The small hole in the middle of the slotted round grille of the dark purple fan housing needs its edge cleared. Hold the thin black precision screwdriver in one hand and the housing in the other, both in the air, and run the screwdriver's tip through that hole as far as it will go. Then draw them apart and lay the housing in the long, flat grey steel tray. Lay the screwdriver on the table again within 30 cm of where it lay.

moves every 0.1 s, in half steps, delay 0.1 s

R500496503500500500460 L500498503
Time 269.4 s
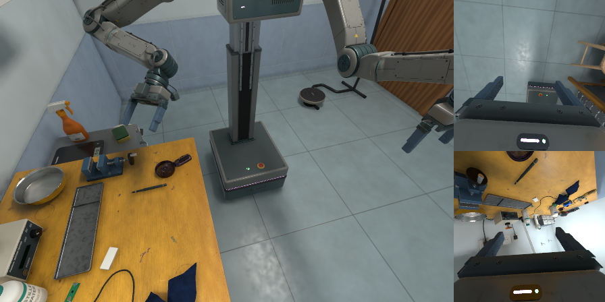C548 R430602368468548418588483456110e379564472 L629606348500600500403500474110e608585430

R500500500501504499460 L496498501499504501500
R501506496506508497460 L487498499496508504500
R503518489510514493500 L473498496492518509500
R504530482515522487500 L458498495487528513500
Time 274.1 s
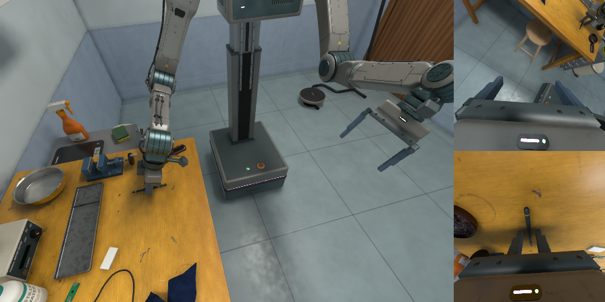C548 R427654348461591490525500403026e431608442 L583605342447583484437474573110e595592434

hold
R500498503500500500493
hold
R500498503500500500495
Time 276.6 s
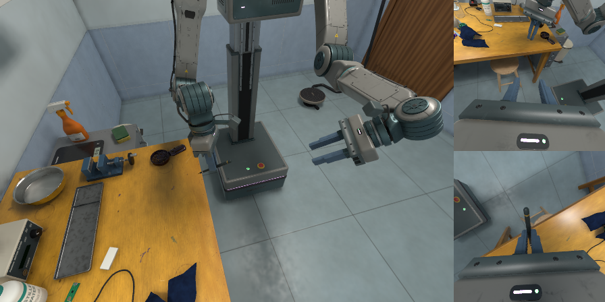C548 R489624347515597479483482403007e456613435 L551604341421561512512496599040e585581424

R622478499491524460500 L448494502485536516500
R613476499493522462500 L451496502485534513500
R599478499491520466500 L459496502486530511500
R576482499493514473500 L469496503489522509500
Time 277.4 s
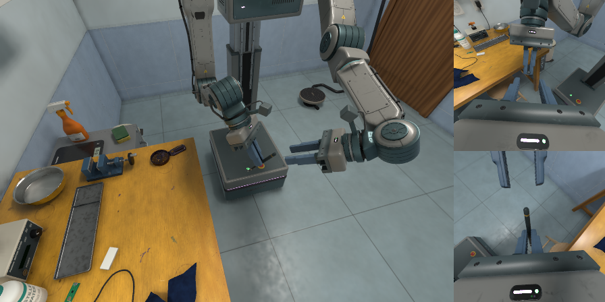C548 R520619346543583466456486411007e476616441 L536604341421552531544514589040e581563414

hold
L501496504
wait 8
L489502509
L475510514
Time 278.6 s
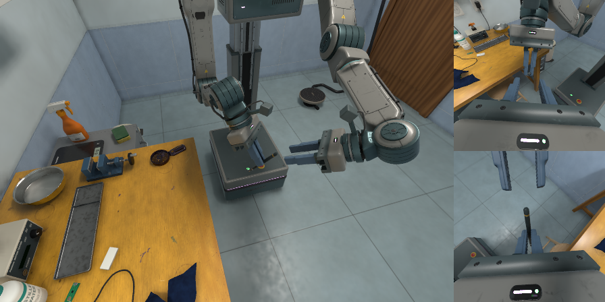C548 R521619346543583465456486411007e476616441 L536604341420552531544514589040e581563414

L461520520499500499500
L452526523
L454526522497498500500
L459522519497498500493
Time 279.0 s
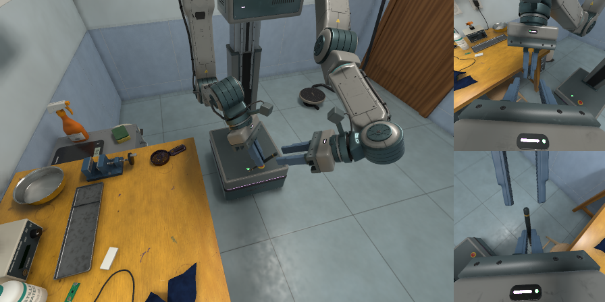C548 R521619346543583465456486411007e476616441 L530607343421553531544514589040e577568416

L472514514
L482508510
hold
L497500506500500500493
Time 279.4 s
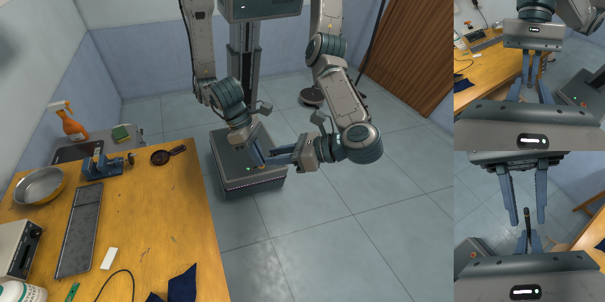C548 R521619346543583465456486411007e476616441 L524610345421553530543515589033e573571419

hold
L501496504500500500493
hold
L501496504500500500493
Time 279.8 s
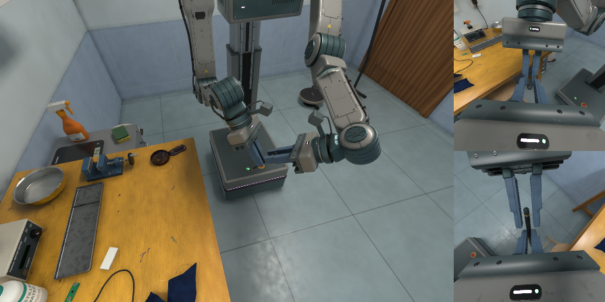C548 R521619346543583465456486411007e476616441 L524611345421553530543515589019e573572419

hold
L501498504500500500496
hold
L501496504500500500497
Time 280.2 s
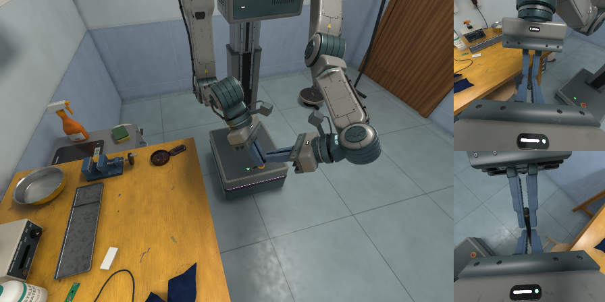C548 R521619346543583465456486411007e476616441 L524611345421553530543515589008e573572419

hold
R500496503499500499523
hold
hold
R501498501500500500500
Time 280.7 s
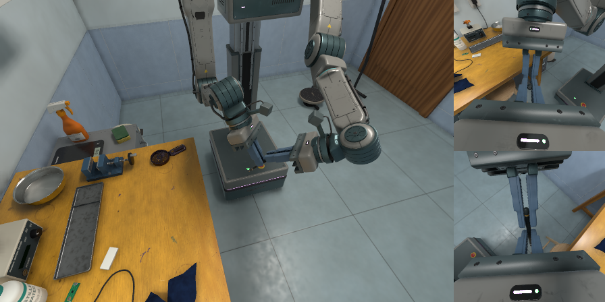C548 R521619346544583465456486411007e476616441 L524611345421553530543515589008e573572419

hold
hold
R500494503
R493480510
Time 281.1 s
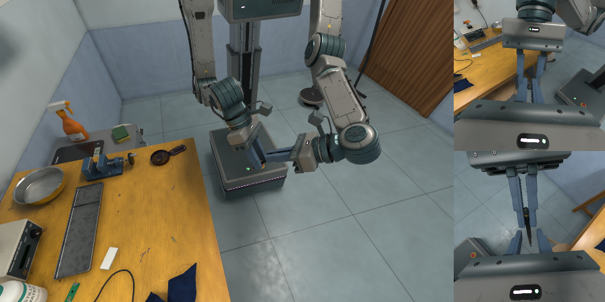C548 R521619345544583465456486411030e476616441 L524611345421553530543515589008e573572419

R480464517500502500532
R461452529500512500500
R445452539503526500500
R441470537506536497500
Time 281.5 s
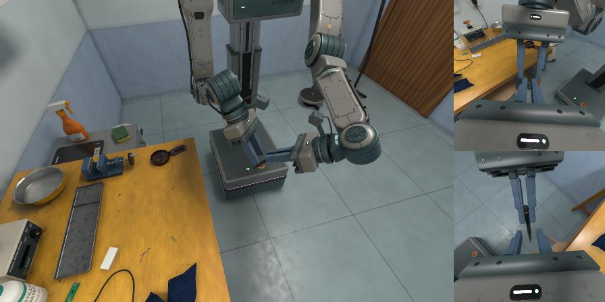C548 R518614348543583464455486412030e473616441 L524611345421553530543515589008e573572419

R447492532506542497500
R451510525506544497500
R452518523506546497500
R452520523506546497500
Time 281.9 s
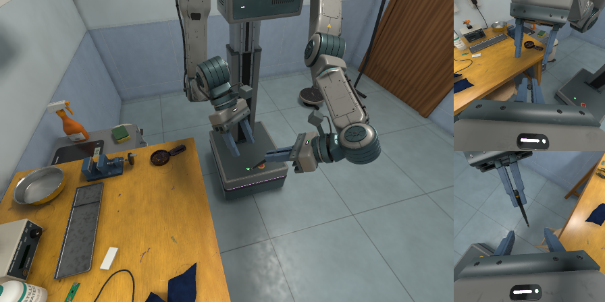C548 R508611353535584458435489425062e465618446 L524611345421553530543515589008e573572419

R452518523506546497500
R454518524504546496500
R454518524506548497500
R452518526506548497500
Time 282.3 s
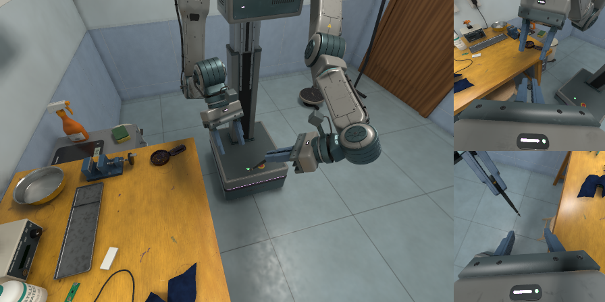C548 R499615357524585452416493446062e461619453 L524611345421553530543515589008e573572419

R452518526506546497500
R452520526506546497500
R452520526506546497500
R452518526506546497500
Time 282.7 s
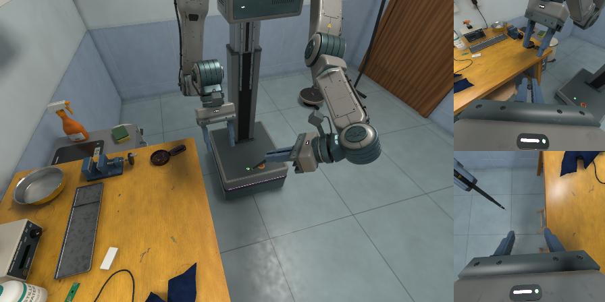C548 R490619361512586450404497472062e457620460 L524611345421553530543515589008e573572419

R452518526506546497500
R452518526506546497500
R451520527506546497500
R452518529506546497500
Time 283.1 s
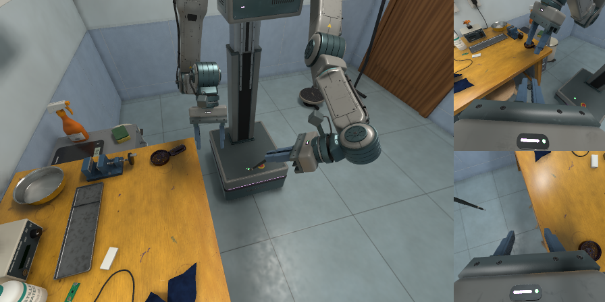C548 R482623365500588452400499500062e454620464 L524611345421553530543515589008e573571419

R452518529506546497500
R454518527506546497500
R452518529506546497500
R452520529506546497500
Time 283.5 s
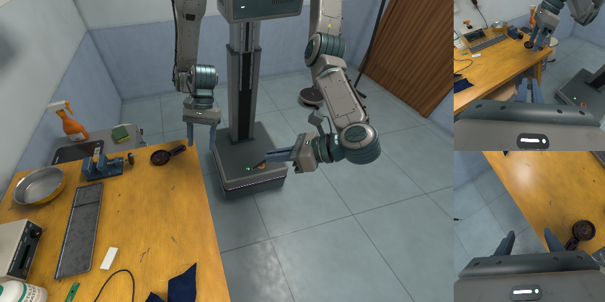C548 R473627370488589457404501527062e449620467 L524611345421553530543515589008e573571419

R454518530506546497500
R455518529506546497500
R454518530507546499500
R454520530506546497500
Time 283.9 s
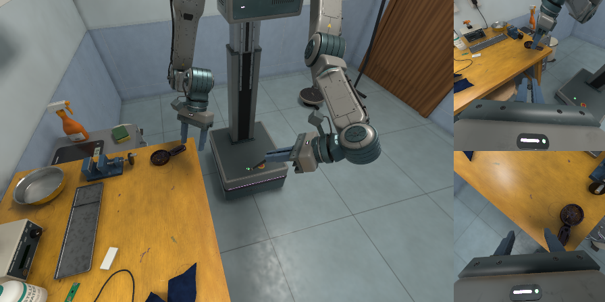C548 R465630375479591464415501553062e443618469 L524611345421553530543515589008e573571419

R454526527506546497500
R455542517504538499500
R456560507504528499500
R467560499503516500500
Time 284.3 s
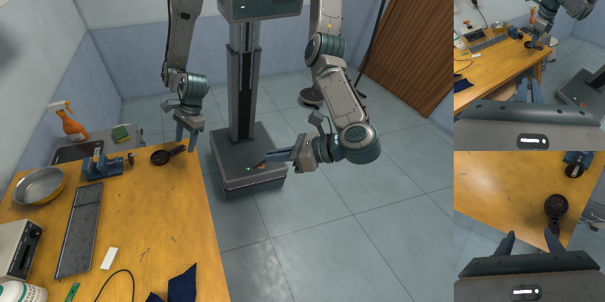C548 R456635379472593474433500574062e437616470 L524611345421553530543515589008e573571419

R479548496
R491526497
hold
hold
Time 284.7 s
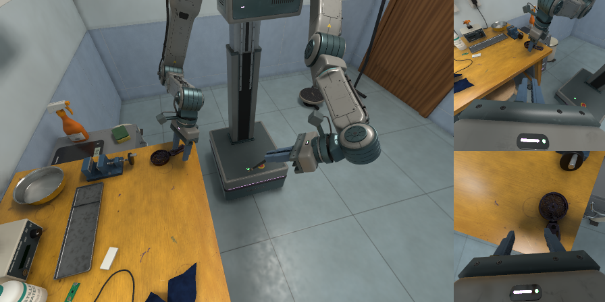C548 R451645378470593478438499579062e434615472 L524611345421553530543515589008e573571419

R501496501
hold
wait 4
R493498516
R485498533500504500500
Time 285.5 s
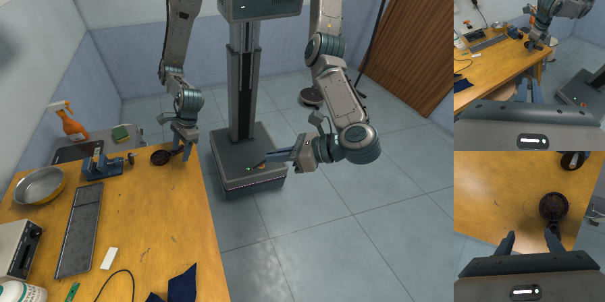C548 R451645378470593478438499579062e434615472 L524611345421553530543515589008e573571419

R472498557500506500500
R465496570500508500500
R468496564500506500500
R476496547
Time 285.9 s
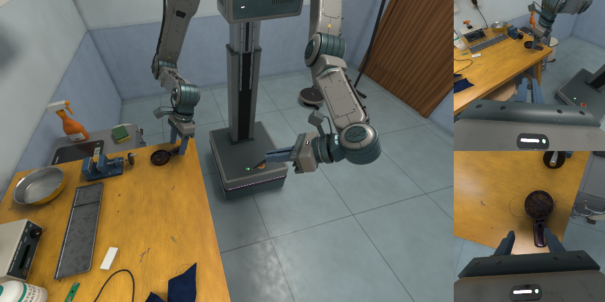C548 R447645387470593478441499581062e426612478 L524611345421553530543515589008e573571419

R488498524500502500500
R497498511
hold
hold
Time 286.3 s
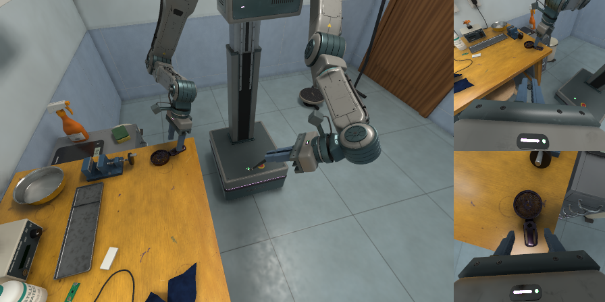C548 R444645392470593479442500581062e419608482 L524611345421553530543515589008e573571419

hold
hold
hold
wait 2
R496512499
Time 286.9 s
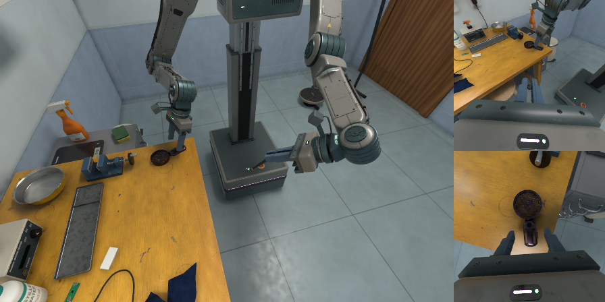C548 R444645392470593479442499581062e419608482 L524611345421553530543515589008e573571419

R490526496
R484538493497500500500
R484538493497500500493
R489532494
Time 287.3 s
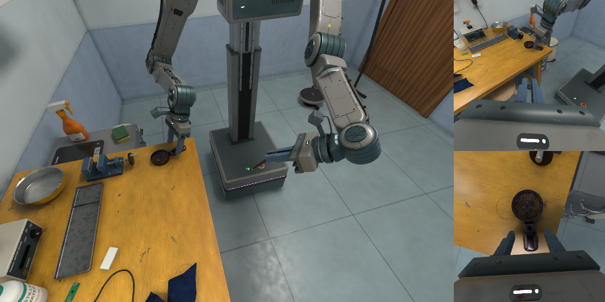C548 R442650391470593478442500582062e419608483 L524611345421553530543515589008e573571419

R493520496
R497510497500500500493
R500502500500500500493
R500500500500500500493
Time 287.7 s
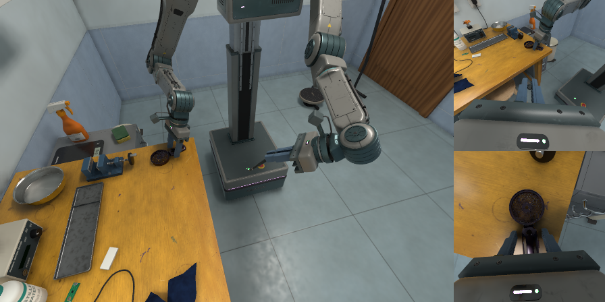C548 R441654390469593478442500582049e420608484 L524611345421553530543515589008e573571419

R500500500500500500493 L501498501
R500500500499500501493
R500500500499500501493
R500500503500500500493
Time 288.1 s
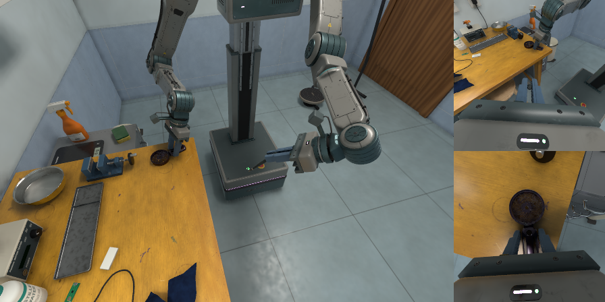C548 R441654390469593478442500582036e420608483 L524611345421553530543515589008e573571419

R500500503500500500493
hold
R501500501500500500493
hold
R501496501
R506480497 L501494501
R514458491 L506492500497500500500
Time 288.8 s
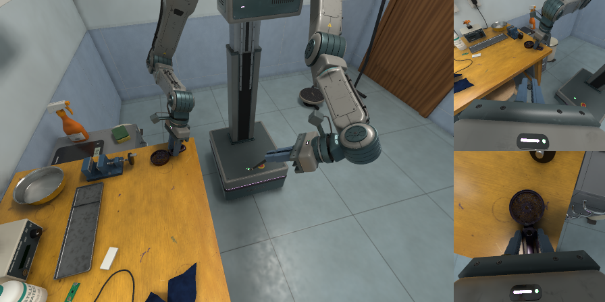C548 R441654390469593478442500582035e420608483 L524611345421553530543515589008e573571419

R530424481499496501500 L508488497496502499500
R545402471500488503500 L513484498493502496500
R562402460501476504500 L516476496491502494500
R573418451504466507500 L518472493490502493500
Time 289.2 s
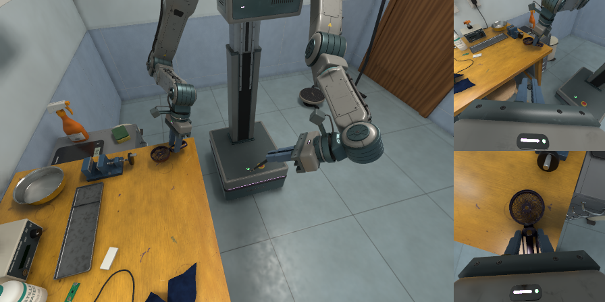C548 R445644387470592477440500580035e422610478 L525610344421554529544516588008e573571419

R576442448504458510500 L521468487489504492500
R574460450503456511500 L524466487487504490500
R572474453503454511500 L525462486486504492500
R569480455504454510500 L527460487486504492500
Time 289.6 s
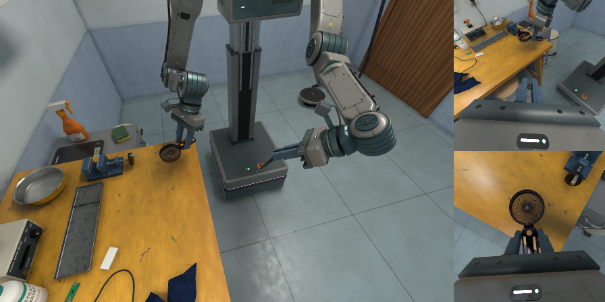C548 R458632378471592473423495564035e440617468 L528605342425560527547520586008e574570418

R569482455504454510500 L525460486484504490500
R569482453504454510500 L527462487486504489500
R569484453504452510500 L525464486486504489500
R570482454503452511500 L525464486487504490500
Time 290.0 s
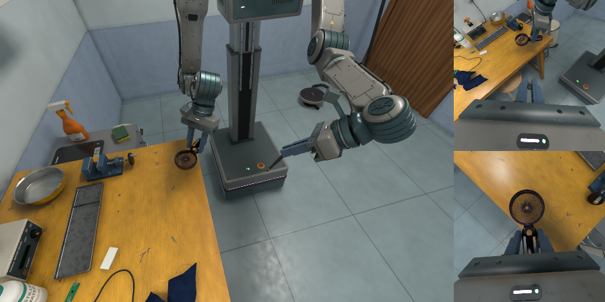C548 R470629369474591468409488540035e458621463 L533599339429567523550524583008e574568417

R569482455503452511500 L524464487487504493500
R569482455503454511500 L523466488487504493500
R569482455504454510500 L521470490489504492500
R572482455504454510500 L518472490489504492500
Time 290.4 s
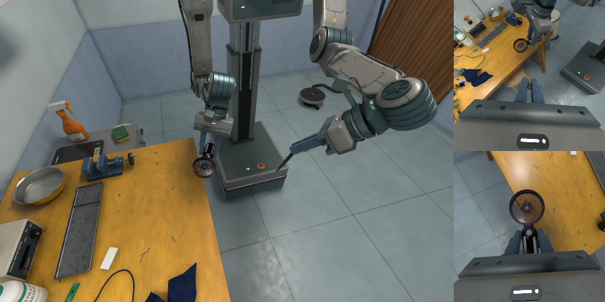C548 R482627361478590463403481512035e473621457 L537593336433572519553528580008e575566416

R570482454504454510500 L517476489490502493500
R570482454504454510500 L514482489490502493500
R569482455504454510500 L511492489491502494500
R570482457503452508500 L507500490491502494500
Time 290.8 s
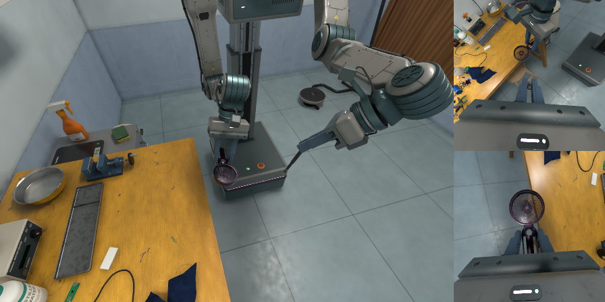C548 R494624352483590460404475484035e485619451 L540589334437576516556530577008e575564414

R570484457503452508500 L501508493
R570484457504454510500 L499514496496502499500
R570482457504454510500 L497516497
R570482457504454510500 L496516499499500499500
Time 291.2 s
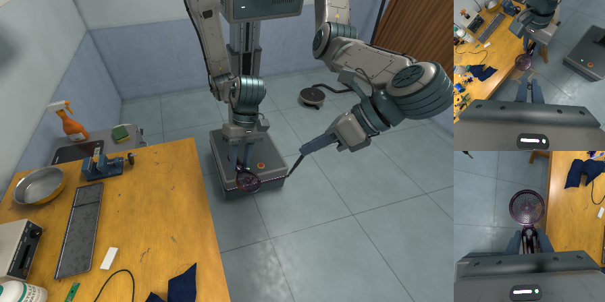C548 R506622344490591459415471457035e494615444 L540590332439578513558532575008e575562414

R565484460503456508500 L496512499
R558484464503462508500 L494510500
R542488474501470507500 L496508501
R531490483501480504500 L497506503
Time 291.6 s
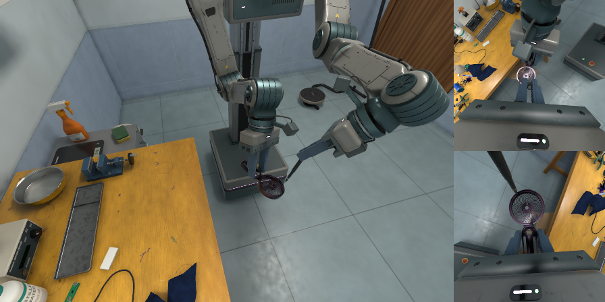C548 R518620337495591459431468435035e501610437 L540593331440579513558532575008e575562414

R518494493 L499504504
R508494497500496500500 L499502504
hold
hold
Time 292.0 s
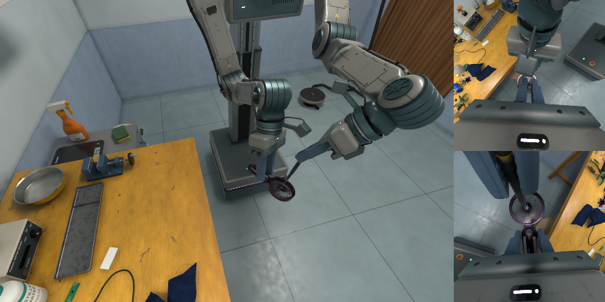C548 R522619334497592460438467429035e503608435 L539595331440579513558532575008e575562414

hold
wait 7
L500500500
L500502497
L497508494
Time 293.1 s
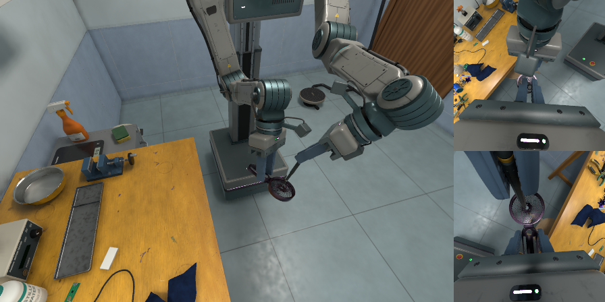C548 R522619334497592460438467429035e503608435 L539595330440579513558532575008e575562414

L496514496
L494520497
L493520499
L493518499
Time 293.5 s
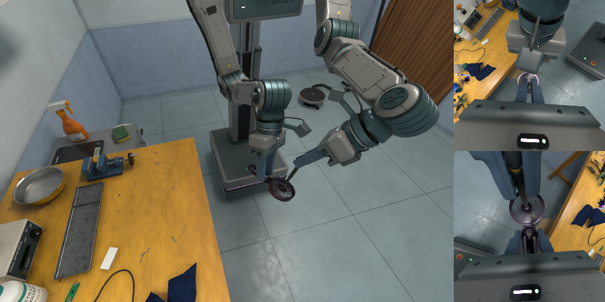C548 R522619334497592460438467429035e503608435 L538598329440579513558532575008e575560413

L494514500499500501500
L496510501
L497508503
L497506503500500500500
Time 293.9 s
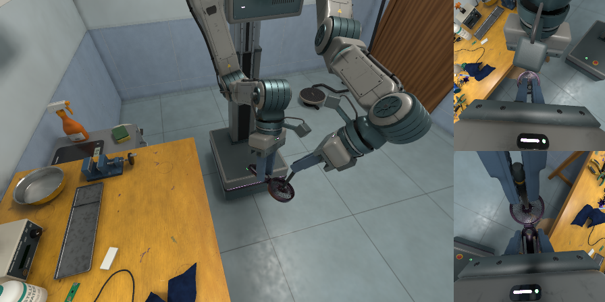C548 R522619334497592460438467429035e503608435 L537601328439578513558532575008e576558412

hold
hold
hold
R500498503497498497500
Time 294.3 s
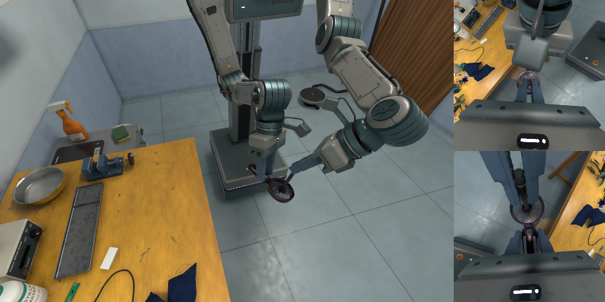C548 R522619334497592460438467429034e503608435 L537602328439578513558532575008e576558412

R500500503494496494500 L500498506
R499500501494496494500
R499500501494496494500
L500498503
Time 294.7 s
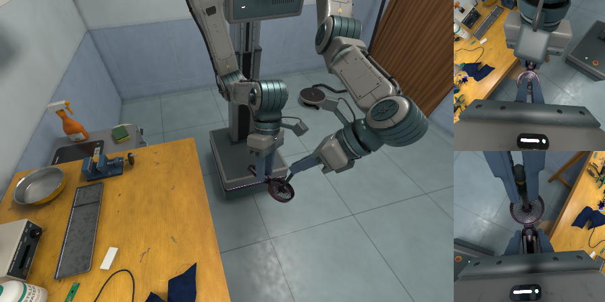C548 R522619334500591457438467429034e502609436 L537603328439578513558532575008e575558412

L500500503
hold
hold
hold
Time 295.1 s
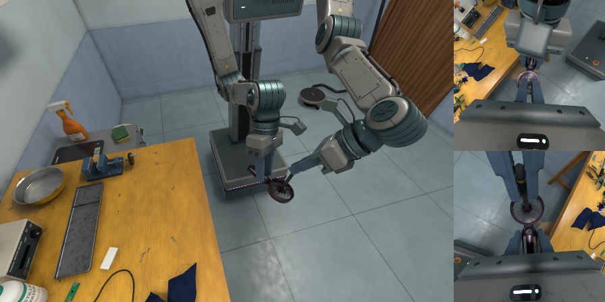C548 R522620334502590456438467429034e501610436 L536603328439578513558532575008e576557412

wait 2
L504484507
L510472510
L516456513
R499498501 L517448514
R484502499499502499500 L516448515503498503500
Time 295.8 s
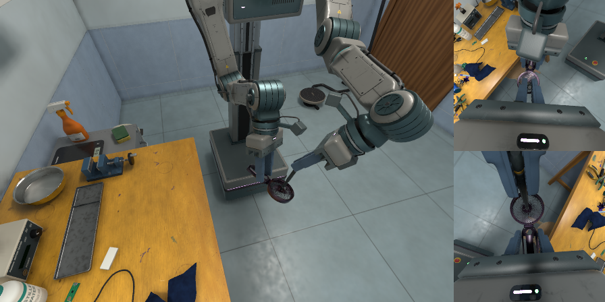C548 R522620334502590456438467429034e501610436 L538599329439578513558532575008e575560413

R463506495500504497500 L509456517507496504500
R429512489500508494500 L496480518513490507500
R402516485501512493500 L480502517517488511500
R382514483503514491500 L472522517520486514500
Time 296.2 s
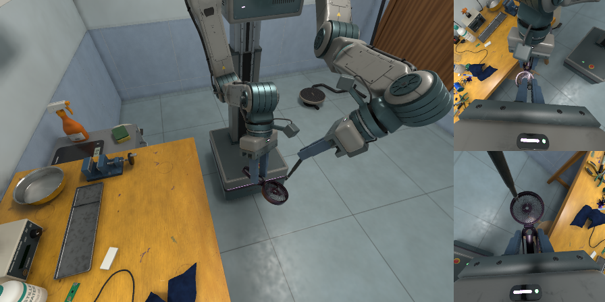C548 R516621333502590456436467430034e495611435 L540592331437577514555531578008e576562414

R375508481501514490500 L468530516521484513500
R373502481501516490500 L470534516521484513500
R374500483501516490500 L470534516521484513500
R374500483501516490500 L470534516519484513500
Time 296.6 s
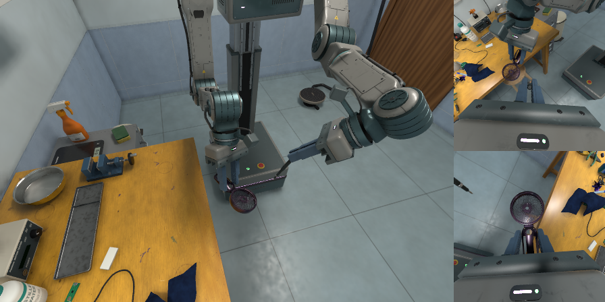C548 R495623329503590457429472436034e471613432 L534597333430570517545524586008e575564415

R374500483501514490500 L470534516519484513500
R374500483501516490500 L469532514519484513500
R374498483501516490500 L470534516521484513500
R374498483501516490500 L472532514521484513500
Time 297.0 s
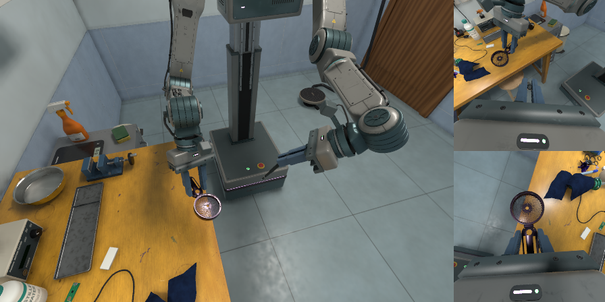C548 R472624326505590458421477443034e447608430 L529604335424562518535517592008e575567417

R374498483500516492500 L475532514519484513500
R374498483500516492500 L479526513516488510500
R374500483500516492500 L483520511511490508500
R374502483501514490500
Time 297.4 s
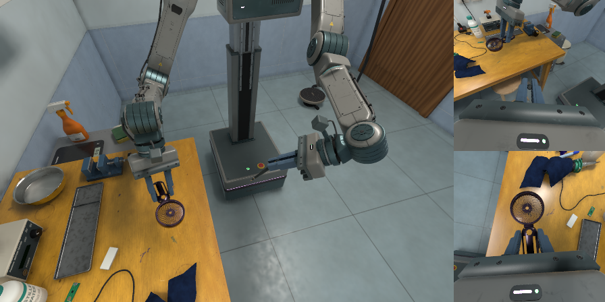C548 R450625322506591458415483451034e426600430 L524610337418554518525507596008e574570418

R374508483501514490500
R374514483503516491500
R377522483503516491500
R380528483500516492500
